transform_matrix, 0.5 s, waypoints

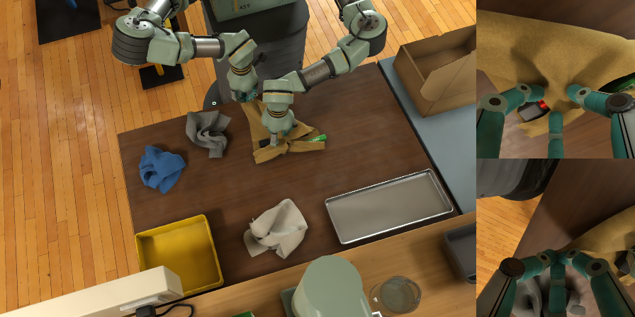R 342 -120 884, 0 0 -100, 100 0 0, 0, tips 0 -7 147, 7 5 148, -3 5 147. L 482 -55 842, 0 0 -100, 3 100 0, 31, tips 0 24 147, 20 -12 146, -21 -12 146. Base. Camera 1037 -252 1953, -42 5 -91, 27 96 -7
right matrix: -0.001 1.000 0.001 0.342 1.000 0.001 0.000 -0.120 0.000 0.001 -1.000 0.884; gripper: 0.000; thumb: 0.000 -0.007 0.147; index: 0.007 0.005 0.148; middle: -0.003 0.005 0.147
left matrix: -1.000 0.026 0.002 0.482 0.026 1.000 0.005 -0.055 -0.002 0.005 -1.000 0.842; gripper: 0.031; thumb: 0.000 0.024 0.147; index: 0.020 -0.012 0.146; middle: -0.021 -0.012 0.146
base: 0.000 0.000 0.000

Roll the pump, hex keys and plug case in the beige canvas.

right matrix: -0.001 1.000 0.000 0.342 1.000 0.001 -0.001 -0.120 -0.001 0.000 -1.000 0.884; gripper: 0.032; thumb: 0.000 0.018 0.131; index: -0.024 -0.013 0.123; middle: 0.023 -0.014 0.122
left matrix: -1.000 0.025 0.003 0.482 0.025 1.000 0.004 -0.054 -0.003 0.004 -1.000 0.838; gripper: 0.025; thumb: 0.000 0.018 0.147; index: 0.017 -0.010 0.146; middle: -0.016 -0.009 0.147
